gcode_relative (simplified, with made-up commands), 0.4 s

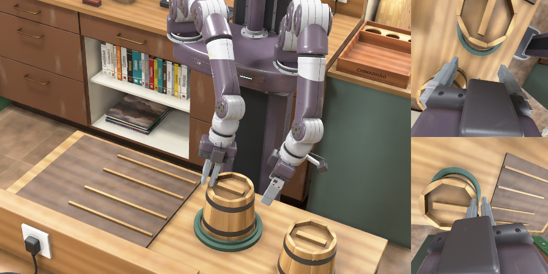R 516 136 973, 25 -12 -96, 42 -88 22, 12. L 470 304 980, 6 -32 -94, -98 -18 0, 94. Base. Camera 1797 761 2149, -72 -36 -59, -47 88 3

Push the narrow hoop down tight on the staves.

T1 G91 G1 X-0.4 Y0.2 Z3.6 A0.0 B0.0 C0.0 S17.3
